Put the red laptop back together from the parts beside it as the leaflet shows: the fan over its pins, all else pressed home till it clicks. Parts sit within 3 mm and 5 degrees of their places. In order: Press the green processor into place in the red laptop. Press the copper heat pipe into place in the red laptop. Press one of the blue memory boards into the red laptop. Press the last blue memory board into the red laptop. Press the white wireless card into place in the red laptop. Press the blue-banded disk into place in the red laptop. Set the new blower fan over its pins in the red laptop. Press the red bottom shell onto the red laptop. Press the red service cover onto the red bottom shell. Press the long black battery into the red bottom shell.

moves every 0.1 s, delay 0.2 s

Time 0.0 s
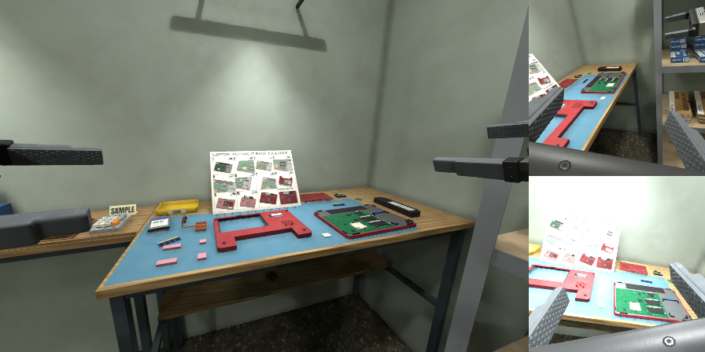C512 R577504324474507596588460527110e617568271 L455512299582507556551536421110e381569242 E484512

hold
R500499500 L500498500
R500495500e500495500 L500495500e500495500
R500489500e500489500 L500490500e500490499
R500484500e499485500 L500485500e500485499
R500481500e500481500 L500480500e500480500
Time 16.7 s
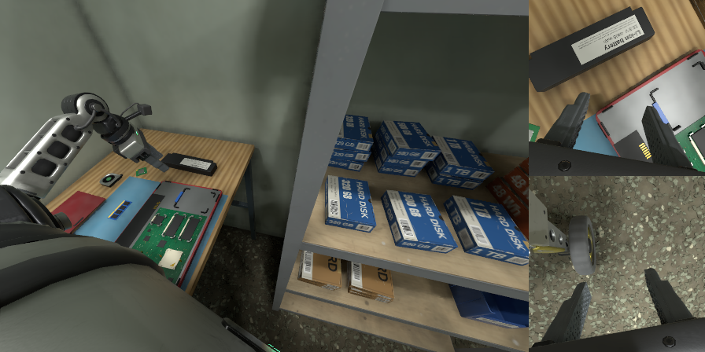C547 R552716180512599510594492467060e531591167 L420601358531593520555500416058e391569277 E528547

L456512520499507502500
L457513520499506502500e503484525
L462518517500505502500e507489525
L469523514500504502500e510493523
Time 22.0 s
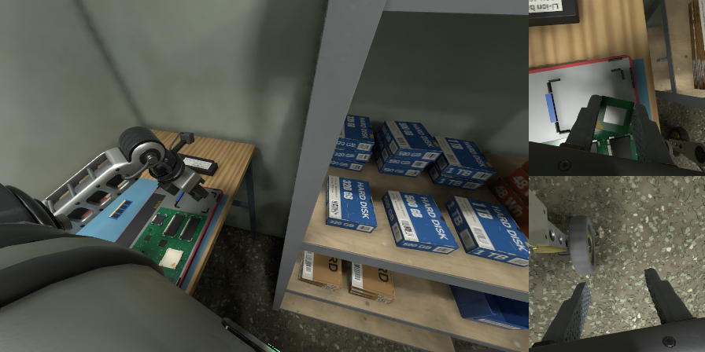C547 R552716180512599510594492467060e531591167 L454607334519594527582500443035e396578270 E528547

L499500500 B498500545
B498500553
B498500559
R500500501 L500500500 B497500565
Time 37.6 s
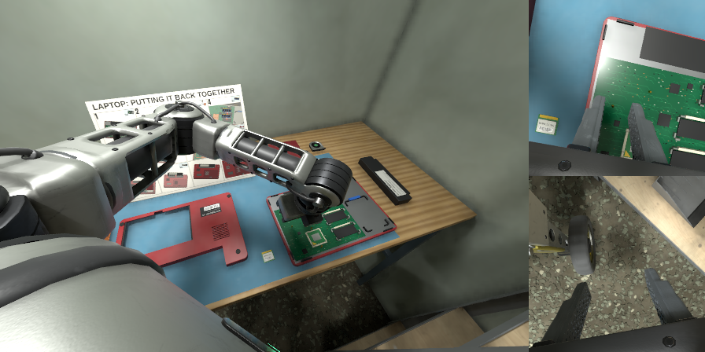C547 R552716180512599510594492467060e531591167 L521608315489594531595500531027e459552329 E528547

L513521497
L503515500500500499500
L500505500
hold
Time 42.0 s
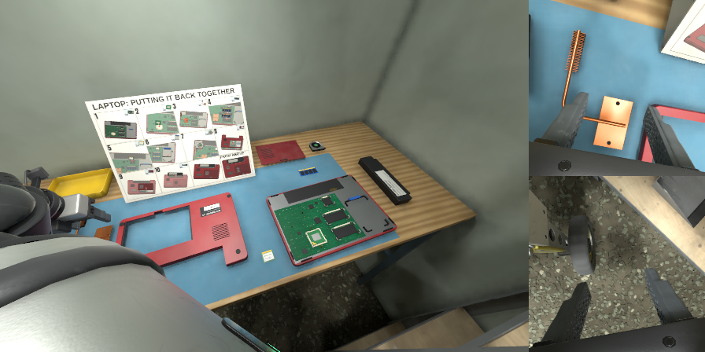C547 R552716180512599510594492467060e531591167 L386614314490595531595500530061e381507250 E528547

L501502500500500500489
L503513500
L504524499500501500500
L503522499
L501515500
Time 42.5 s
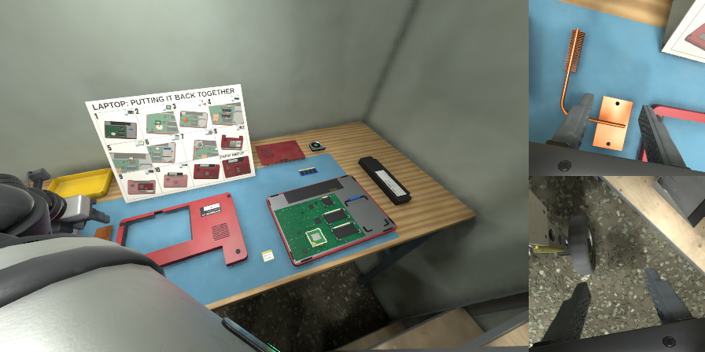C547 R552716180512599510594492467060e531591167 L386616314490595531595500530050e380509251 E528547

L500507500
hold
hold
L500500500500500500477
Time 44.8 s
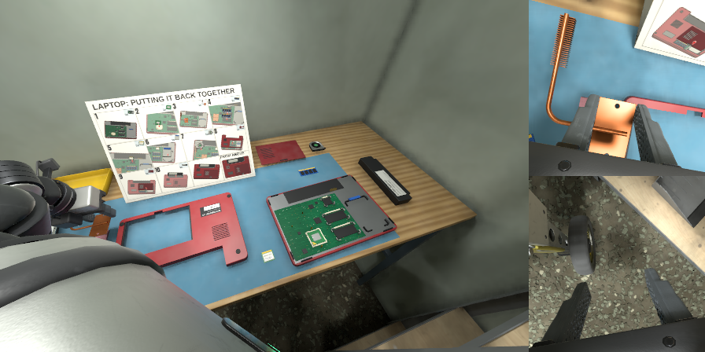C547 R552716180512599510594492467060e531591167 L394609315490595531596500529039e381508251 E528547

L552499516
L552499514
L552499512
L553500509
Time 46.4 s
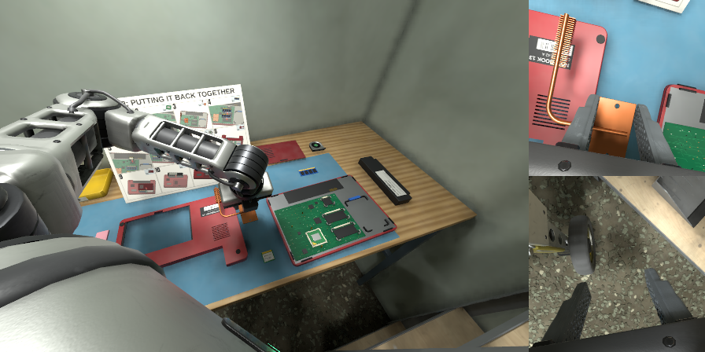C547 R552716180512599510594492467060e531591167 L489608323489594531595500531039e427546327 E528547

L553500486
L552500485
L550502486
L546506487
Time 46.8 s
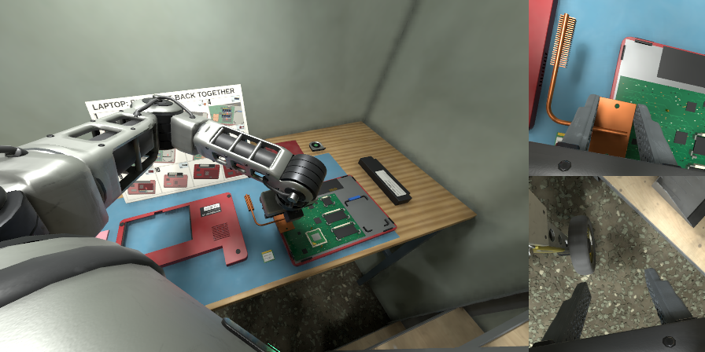C547 R552716180512599510594492467060e531591167 L512608317490594531595500531039e453550330 E528547

L531514491
L514521496500500499500
L504515500
hold
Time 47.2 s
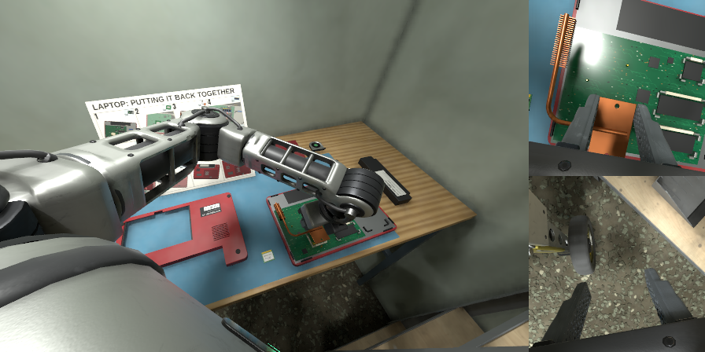C547 R552716180512599510594492467060e531591167 L531611312489594531595500531039e472554326 E528547

L500500500
hold
L499501500
L500503501
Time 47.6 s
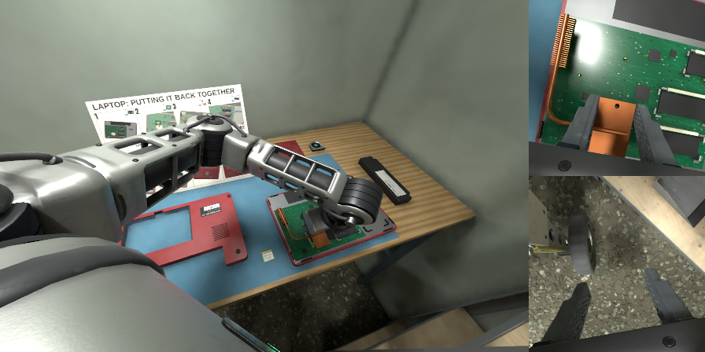C547 R552716180512599510594492467060e531591167 L532615311490595531595499531039e473556325 E528547

L500506501
L500508501
L500508500
L500507500
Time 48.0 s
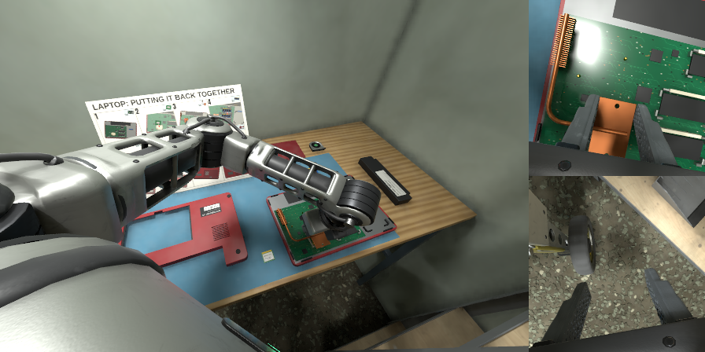C547 R552716180512599510594492467060e531591167 L532617312490595531595500531039e473556325 E528547

L500506500
L500504500
hold
hold
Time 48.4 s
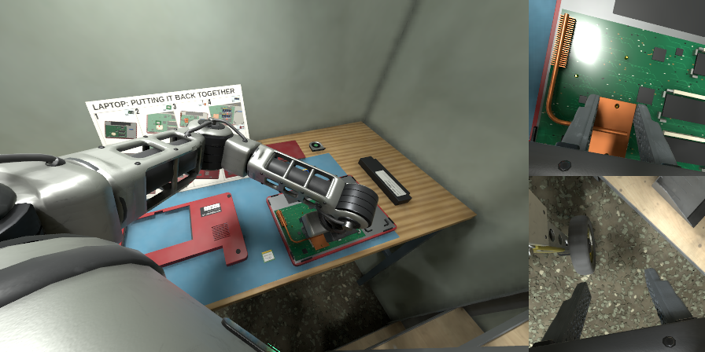C547 R552716180512599510594492467060e531591167 L532619312490594531595500531039e473558324 E528547

L500502500
L500500500500500500515
L500500500500500500509
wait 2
L500499499
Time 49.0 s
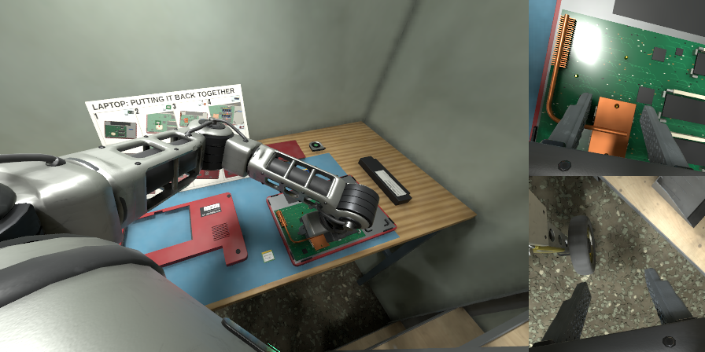C547 R552716180512599510594492467060e531591167 L532619312489594531595500531049e473557324 E528547

L501495496
L502492492
L502494494
hold
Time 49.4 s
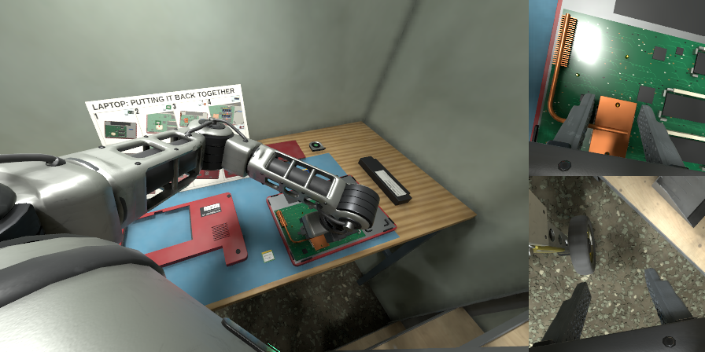C547 R552716180512599510594492467060e531591167 L532618311490594531595500531048e473557324 E528547

hold
L500500500500499500466
hold
hold
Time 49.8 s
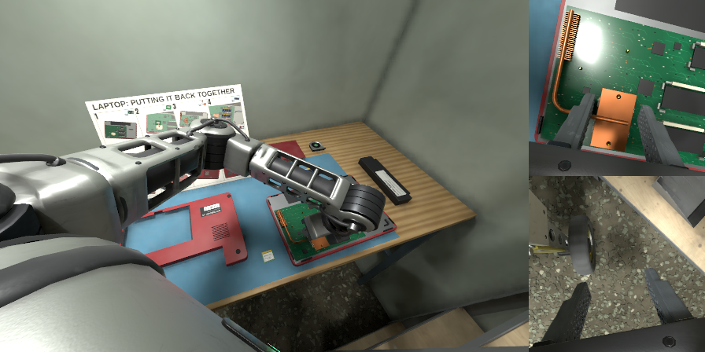C547 R552716180512599510594492467060e531591167 L533617309490594531595500531048e474557324 E528547

hold
L500501500
L500504500
L500507500
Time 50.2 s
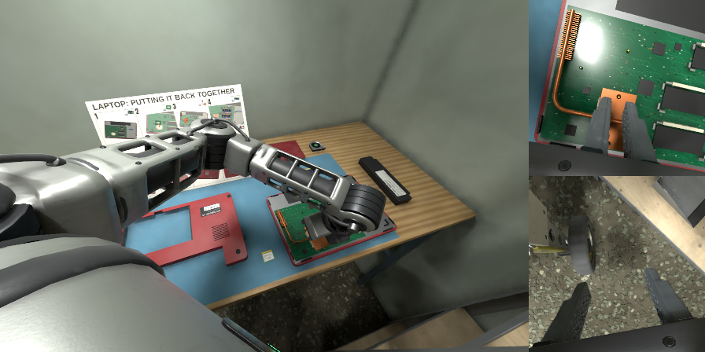C547 R552716180512599510594492467060e531591167 L533617309489594531595500532014e474557324 E528547

L500507500
L500506500
L500506500
hold
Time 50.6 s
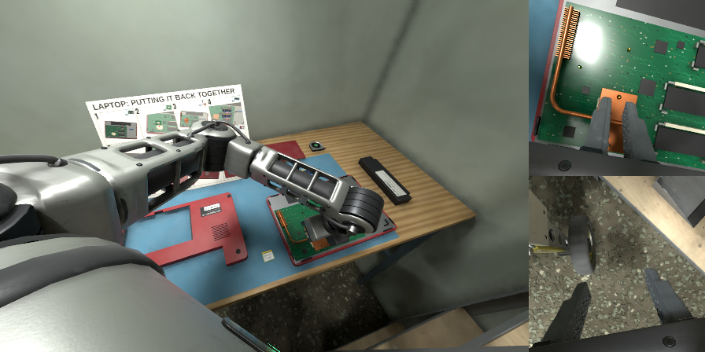C547 R552716180512599510594492467060e531591167 L533619310490594531595500532014e474558324 E528547

hold
L500500500
L500493501
L500481503
L500473508500500500515e499482507
L502480525501501500500
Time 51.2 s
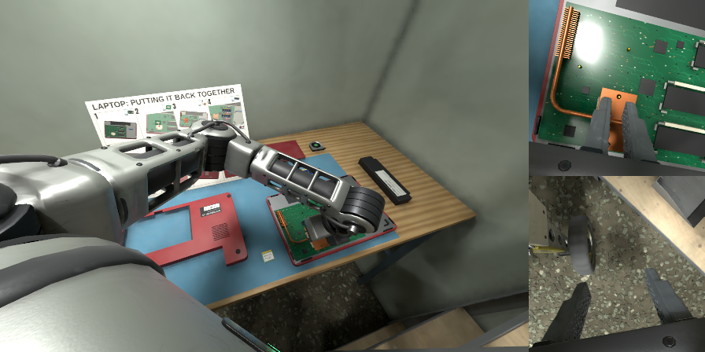C547 R552716180512599510594492467060e531591167 L533617309489594531595500532014e474557324 E528547

L504491541503501501526
L505497549503501501500
L505498549504501501514
L505499549504501501500
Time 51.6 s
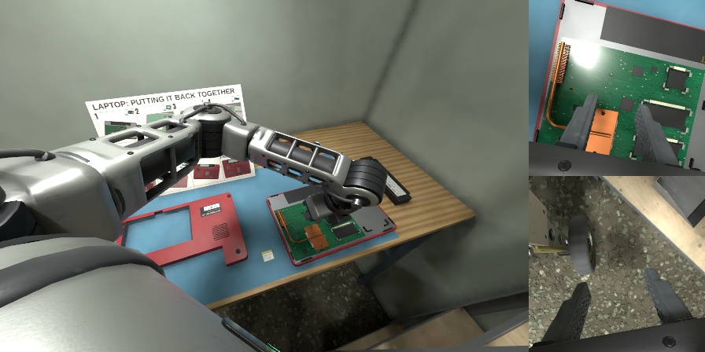C547 R552716180512599510594492467060e531591167 L534609320489594533595500531042e473551327 E528547

L505500550504501501514
L505500550504501501500
L505500549504501501513
L505499548504501501500
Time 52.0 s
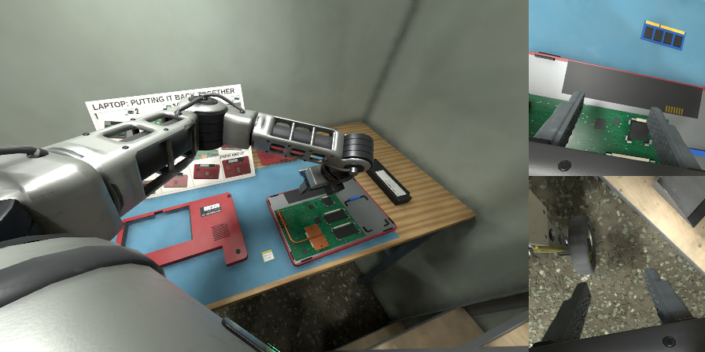C547 R552716180512599510594492467060e531591167 L536609341488592538595500530070e472547328 E528547

L505501548504501501507
L504509543
L504515535503500500500
L502512520
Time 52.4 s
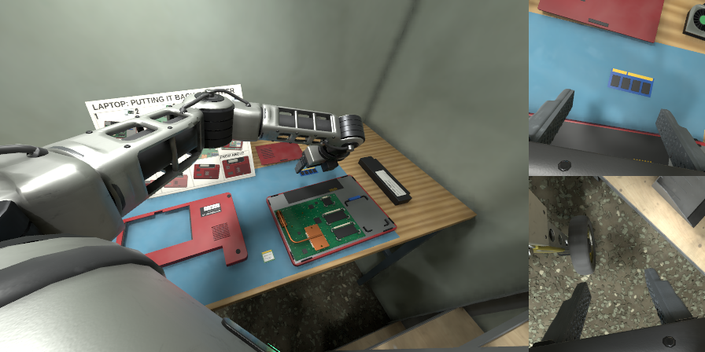C547 R552716180512599510594492467060e531591167 L538609363487589543596501529090e476546327 E528547

hold
hold
hold
hold
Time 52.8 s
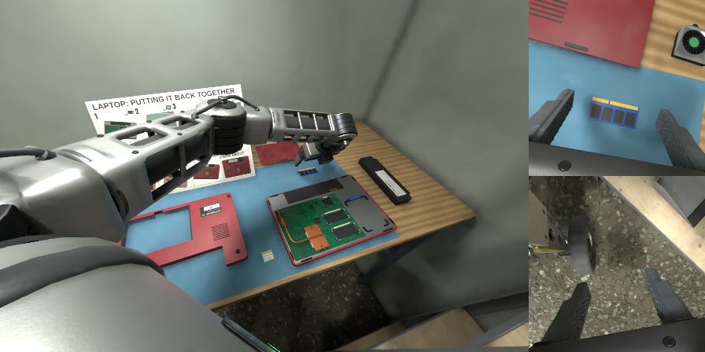C547 R552716180512599510594492467060e531591167 L539613373486588545596500529090e480548325 E528547

hold
L501500500
L502501500
hold
L500500499
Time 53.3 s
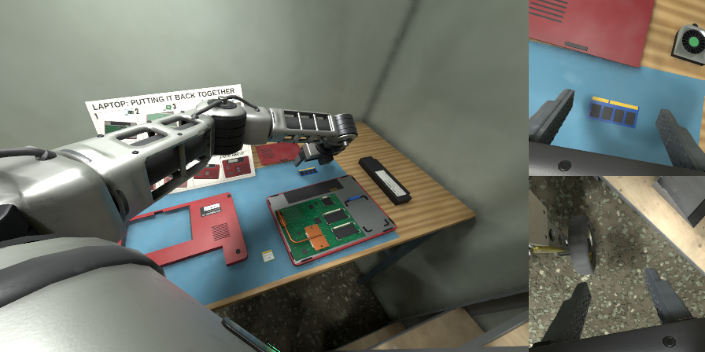C547 R552716180512599510594492467060e531591167 L539613372487588545596500529090e480548325 E528547

hold
hold
L500515502500501500489
L500528502500502500500
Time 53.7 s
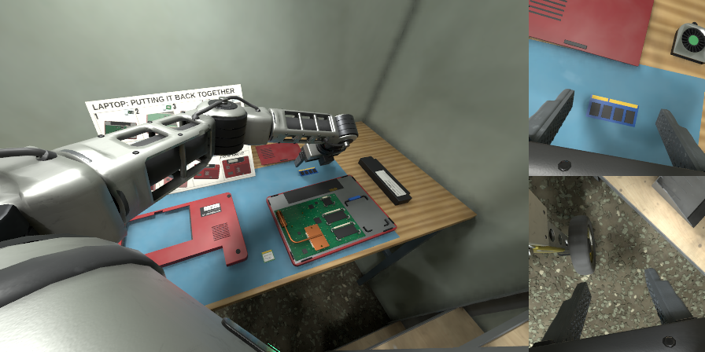C547 R552716180512599510594492467060e531591167 L539613372487588545596500529090e481548324 E528547

L500527501500502500500
L501517500
L501508500
L500503500
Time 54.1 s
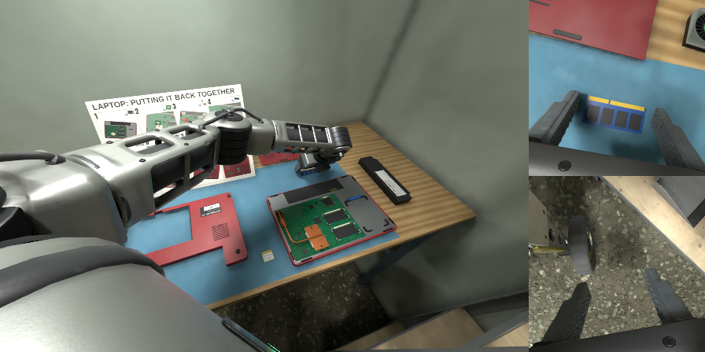C547 R552716180512599510594492467060e531591167 L539623373487588545596500527079e482552322 E528547

hold
L500502500500500500477
hold
hold
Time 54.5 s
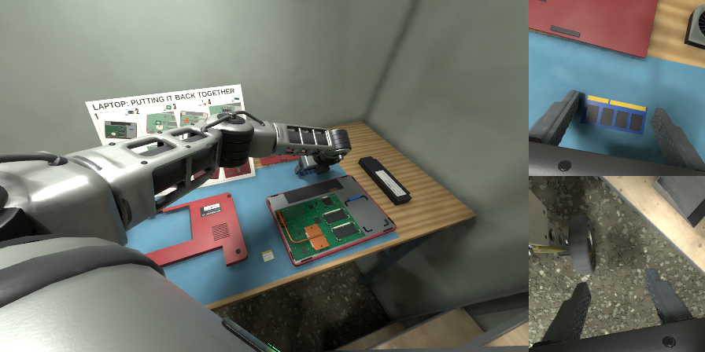C547 R552716180512599510594492467060e531591167 L540624373487588546596500527078e483553322 E528547

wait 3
L500496500
L500488500
L500476500
L500469497
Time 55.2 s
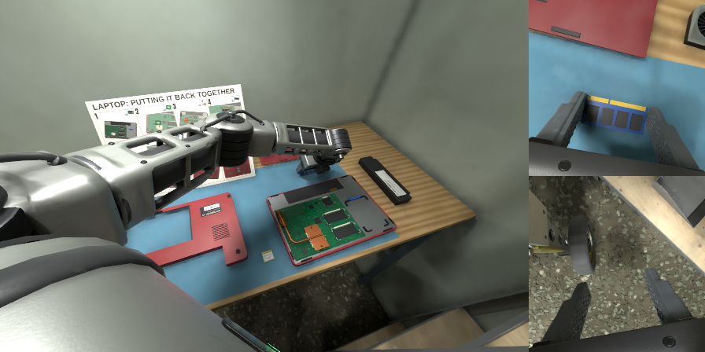C547 R552716180512599510594492467060e531591167 L539622373487588546596500527067e483553322 E528547

L503471486
L507479473
L511489460500499500500
L512496454499498500500
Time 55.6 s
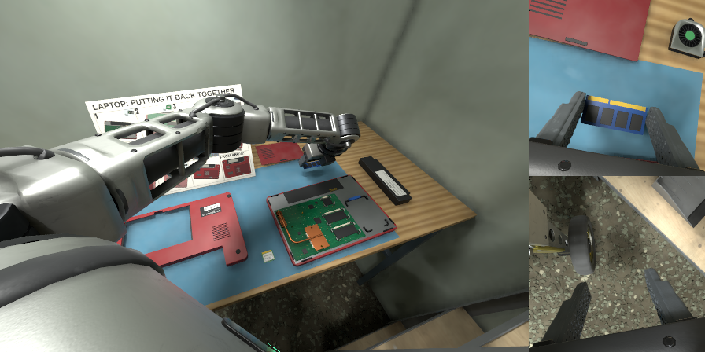C547 R552716180512599510594492467060e531591167 L540611368488588546596500527067e479547325 E528547

L512500451
L512501450500499501500
L512501451500498501500
L513500451
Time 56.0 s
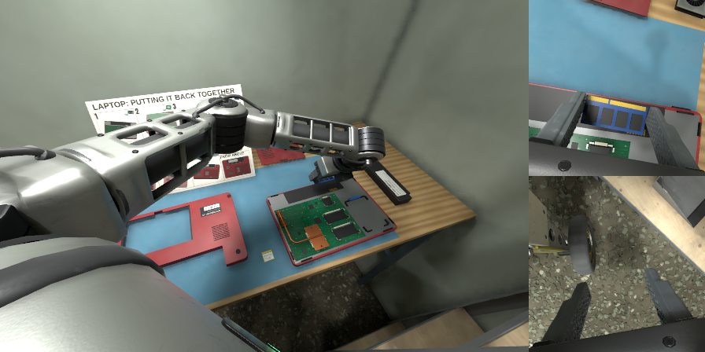C547 R552716180512599510594492467060e531591167 L546609348487588545596500528067e481547324 E528547

L513500451499499500500
L512501451500499500500
L512503453500499500500
L511507458500499500500
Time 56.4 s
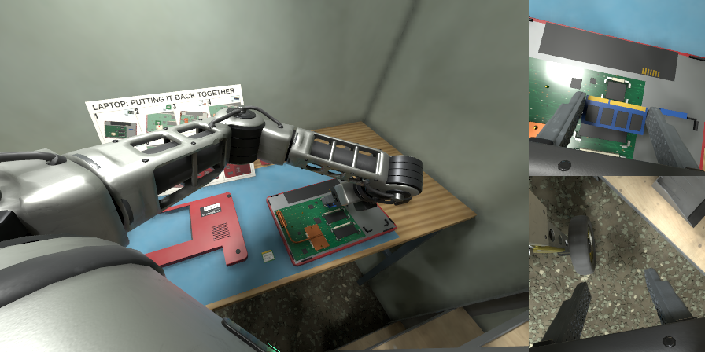C547 R552716180512599510594492467060e531591167 L551609327486588545595500530067e488549320 E528547

L507516474
L503521489
L500515497
hold
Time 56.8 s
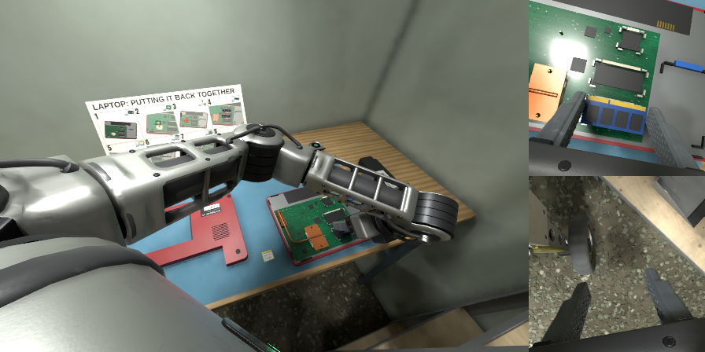C547 R552716180512599510594492467060e531591167 L554614312485588545595500532067e496553313 E528547

hold
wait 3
L500500501
hold
hold
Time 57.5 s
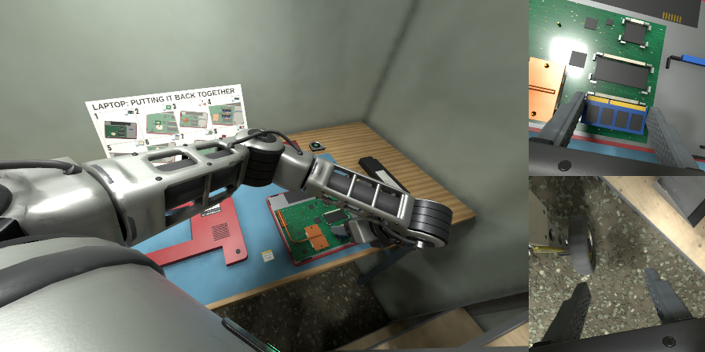C547 R552716180512599510594492467060e531591167 L555616312485588545595500531067e496555312 E528547

hold
L500502500
L500505500
L500507500
L500506500
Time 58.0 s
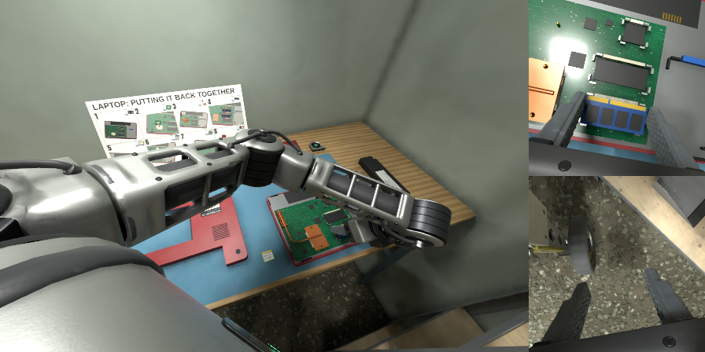C547 R552716180512599510594492467060e531591167 L555617312485588545595500532067e496555312 E528547

L500505500
L500505500
hold
L500503500
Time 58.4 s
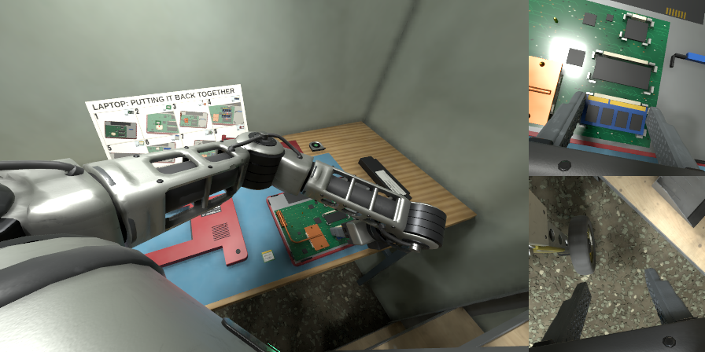C547 R552716180512599510594492467060e531591167 L555619312485588545595500532067e496557312 E528547

hold
hold
L500501500
L500500500499500500514
L500500500500500500510
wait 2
L500499500
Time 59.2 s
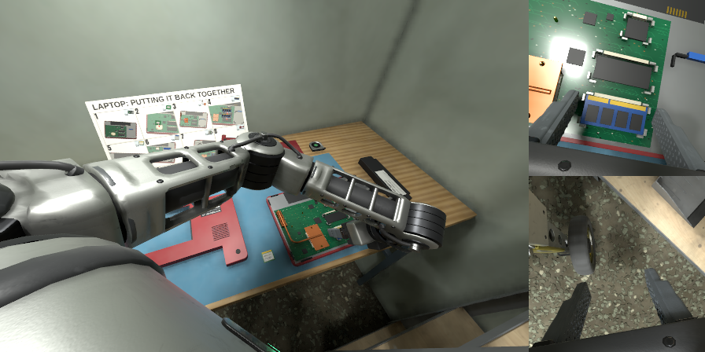C547 R552716180512599510594492467060e531591167 L554619312485588545595500532076e496557312 E528547

L500495500
L500492501
L500494501
hold
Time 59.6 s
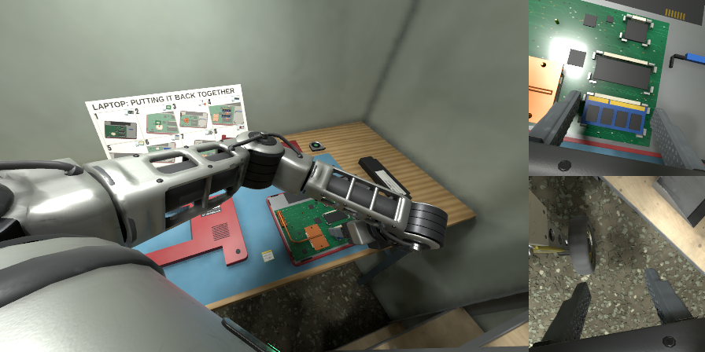C547 R552716180512599510594492467060e531591167 L554618312485588545595500531077e496556312 E528547

hold
L500500500500500500460
hold
hold
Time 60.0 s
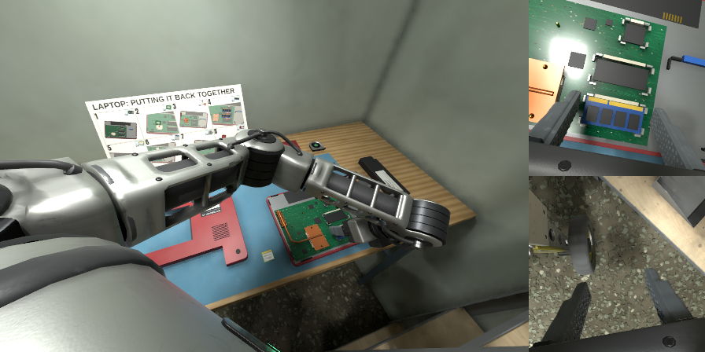C547 R552716180512599510594492467060e531591167 L554617312485588545595500531077e496556312 E528547

hold
hold
L500504500
L500507500
L500508500
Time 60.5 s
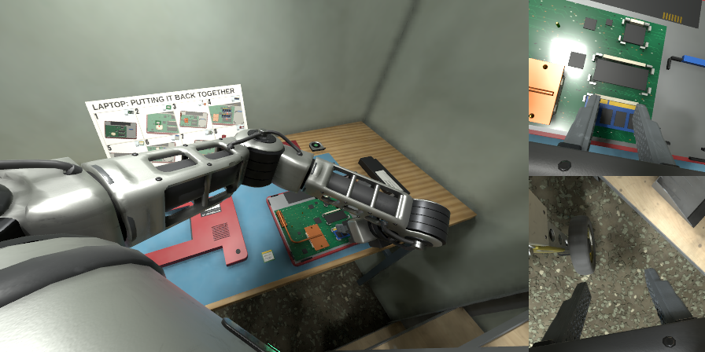C547 R552716180512599510594492467060e531591167 L554617312485588545595500531037e496556312 E528547

L500506500
hold
L500506500499500500500
hold
hold
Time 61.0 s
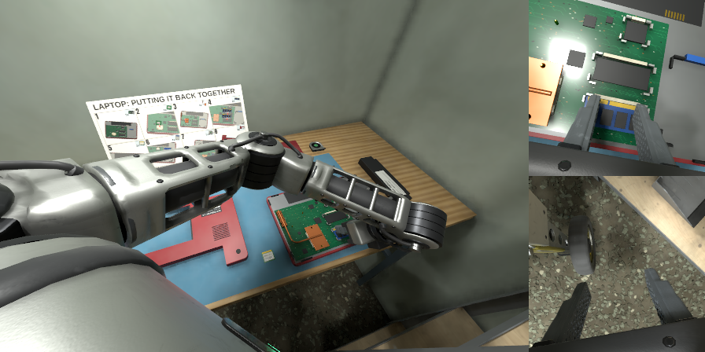C547 R553716180512599511594492467060e531591167 L555619312485588545595500532037e497556312 E528547

L500498500
L499490500
L494478501
L486472502500499499503e488482516
L470481506499498499500e476479524
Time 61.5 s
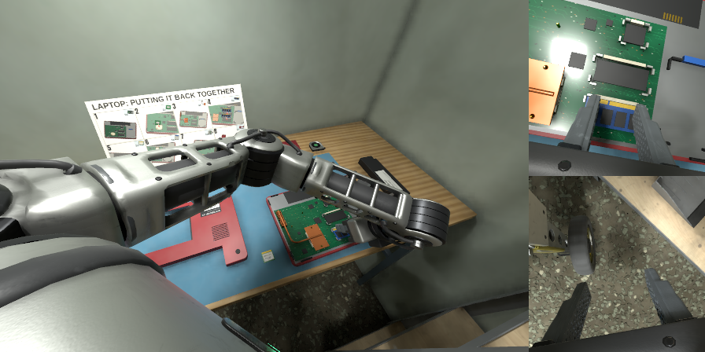C547 R552716180512599510594492467060e531591167 L554615312485588545595500531037e496555312 E528547

L454493510499497500507e463486527
L446499511499496500500
L446500510498496500510
L446501510498496500500
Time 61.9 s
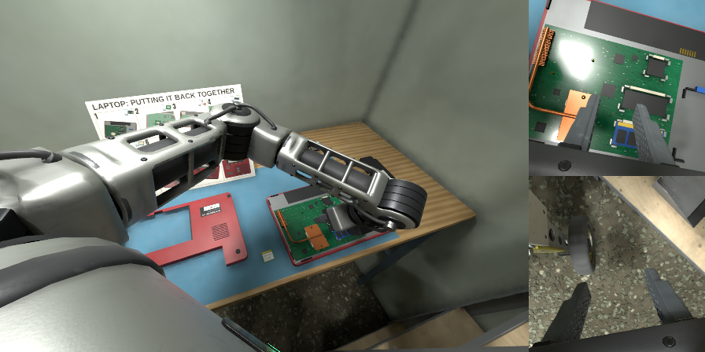C547 R552716180512599510594492467060e531591167 L539609315485589544594499534039e486548322 E528547

L446501510499497500503
L446501510499497500500
L447501510499496500503
L447501511499496500500e444491502
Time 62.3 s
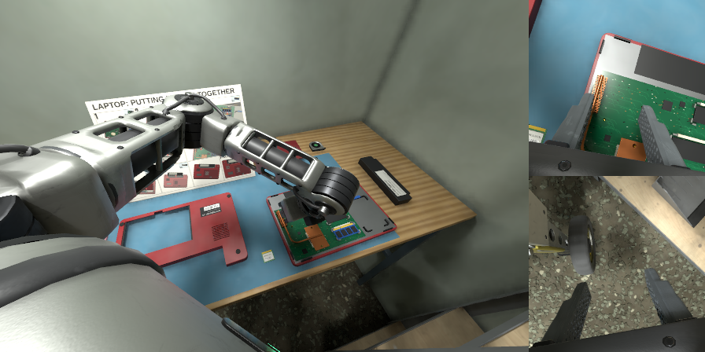C547 R552716180512599510594492467060e531591167 L516609320484590541592499539050e464548329 E528547

L447501511499497499503e442488497
L447500510498497499500
L447500510498496500504
L447500510499496500500
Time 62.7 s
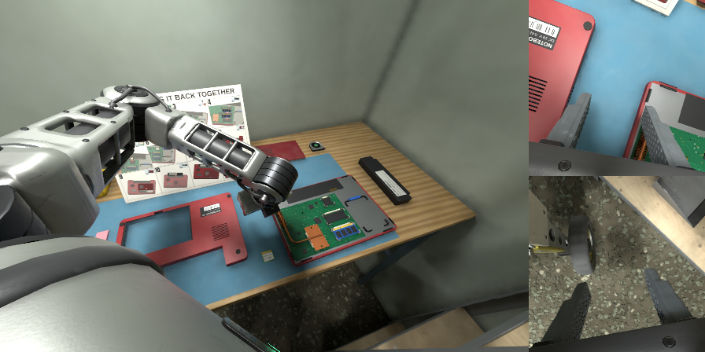C547 R552716180512599510594492467060e531591167 L492609324484591539590498543056e439545330 E528547

L447501510499497500503
L447500510499497500500
L447500510499496500503
L447500508499496500500
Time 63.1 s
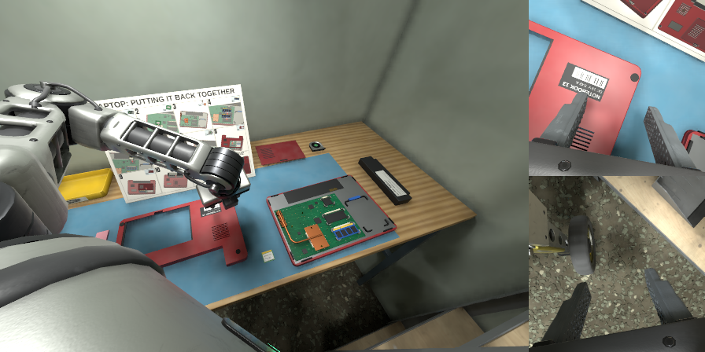C547 R552716180512599510594492467060e531591167 L469609329482592536588498548063e413540321 E528547

L446500505499497500503
L447500498499497499500
L447500491499497499504
L449500483499496500500e473485443
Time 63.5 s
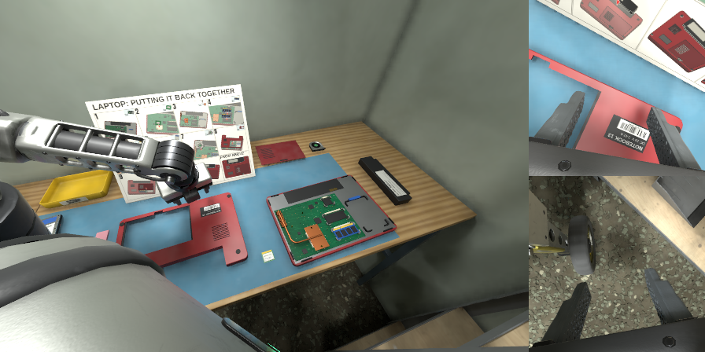C547 R552716180512599510594492467060e531591167 L446609332481592533585499552069e392534303 E528547

L452500476499496500503e479484440
L455500472499497500500e485483438
L455500469499497500503
L456500468499496500500
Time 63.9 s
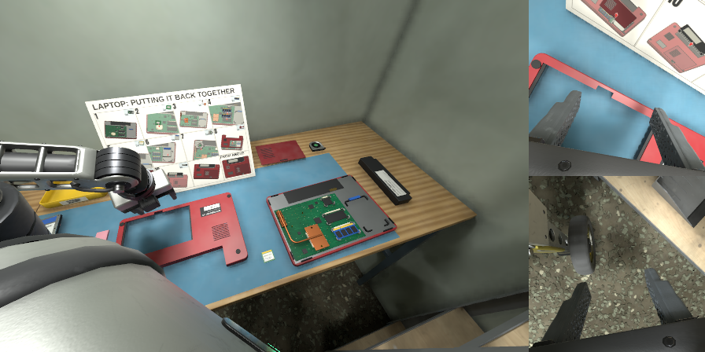C547 R552716180512599510594492467060e531591167 L424609323480593531582499557076e380527277 E528547

L456500468499496500503
L456500468499496499500
L456500468499497499503
L456501468499497500500
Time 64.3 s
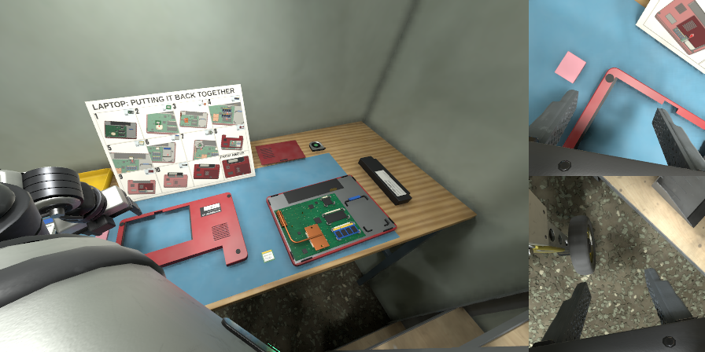C547 R552716180512599510594492467060e531591167 L405609310479594528579499561082e379516251 E528547

L456501469499496500504e516468483
L456500469499496500500e515467494
L457501469499497500500e512472502
L461509472499497500500e504487504
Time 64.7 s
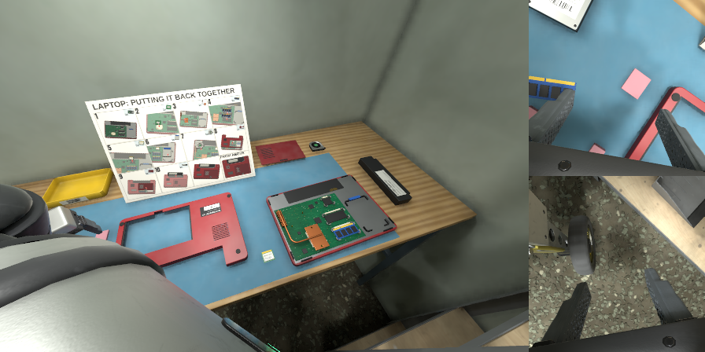C547 R552715180512599510594492467060e531591167 L385609296479594526576499565089e385503237 E528547

L468515476
L481512486
L494504496500499500504
L500500500
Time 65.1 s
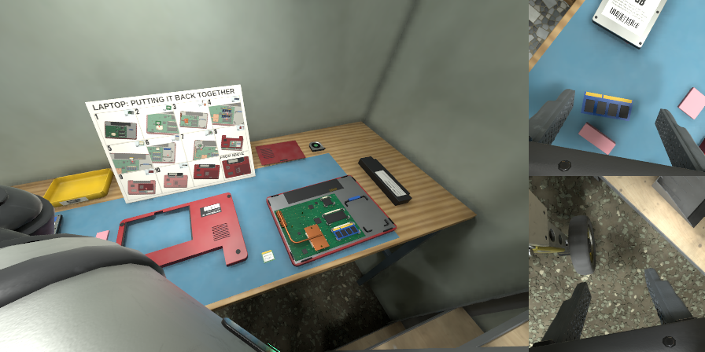C547 R552716180512599510594492467060e531591167 L369613284478594524574500568089e388498237 E528547

L501500501499500500497
hold
L500500500500500500500
hold
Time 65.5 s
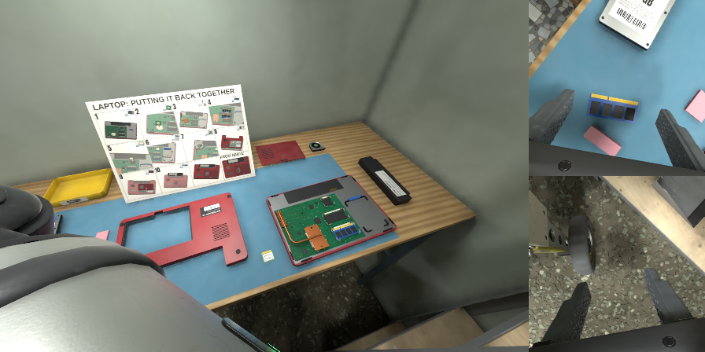C547 R552716180512599510594492467060e531591167 L369614284478595524573500568090e387498238 E528547

hold
hold
L501514500500499500489
L501528500500498500500
